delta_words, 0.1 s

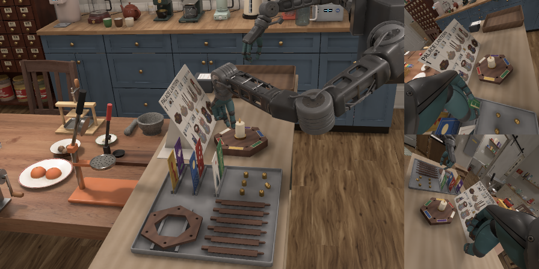R 181 692 1949, 0 100 -1, -83 0 -55, 28, tips 15 25 124, 23 68 125, 6 68 125, -10 40 66. L 45 759 1446, 23 96 -16, 45 -25 -85, 12, tips 15 -26 124, 16 -64 125, 6 -43 74, -10 -40 66. Base. Camera 988, -4 48 88, 100 7 0

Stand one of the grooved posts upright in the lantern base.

R right 0 tipaway 0 open 1t500500500i500500500m500500500r500500499 L left 6 down 4 near 62 tipaway 7 cw 12 tipleft 5 close 2t500498500i499499500m500500500r499500500 B500500500
